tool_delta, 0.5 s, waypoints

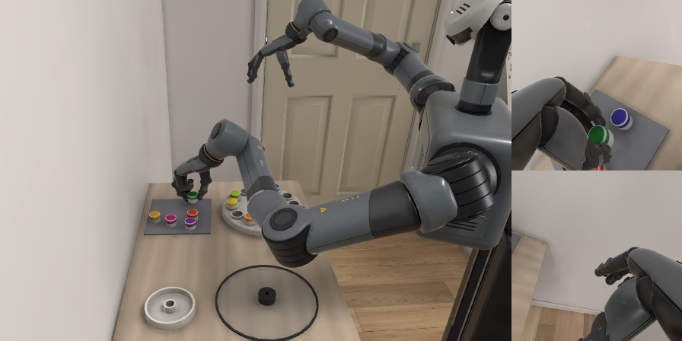R 56 348 1224, 0 100 0, -95 0 30, 96, tips 17 -13 122, 29 106 124, 6 107 125, -18 107 121. L -147 608 1005, 0 100 0, 95 0 -32, 21, tips 17 -29 123, 25 -66 124, 6 -67 124, -13 -40 61. Base. Camera 666, 2 47 88, 100 -4 0

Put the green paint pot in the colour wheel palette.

R500500500 L581580477501500526485t501492498i500504499m500504499r500499497 B500500500
